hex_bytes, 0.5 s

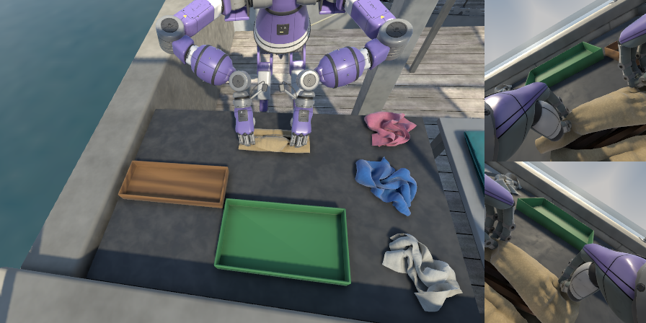R -46 781 576, 8 99 -6, -7 -5 -100, 0, tips 16 49 120, 21 55 125, 4 54 124, -12 52 122. L 108 785 562, -13 99 -5, 7 6 100, 0, tips 16 -45 121, 22 -58 125, 4 -55 123, -13 -53 122. Base. Camera 1647, -9 85 52, 99 11 0

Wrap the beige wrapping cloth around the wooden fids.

8039997A38D4805810FFF8008008008008008008008008008008008008026A07D57207FC7E2FFF800800800800800800800800800800800800800800800
